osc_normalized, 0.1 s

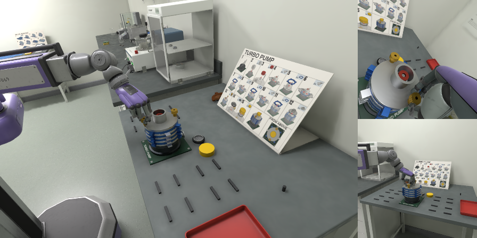R 543 -375 153, 0 1 -100, 35 -94 -1, 15, tips 14 32 121, 24 63 122, 6 63 122, -8 30 75, -17 31 67. Base. Camera 359 -954 516, 41 73 -54, 83 -55 -11

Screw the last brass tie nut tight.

[0.002, 0.002, -0.002, -0.006, 0.002, -0.307, 0.99, 0.000, 0.000, 0.000, 0.001, -0.007, 0.004, 0.000, 0.000, 0.000, 0.000, -0.002, -0.007, -0.001, -0.002, -0.009, 0.000, 0.000, 0.000]
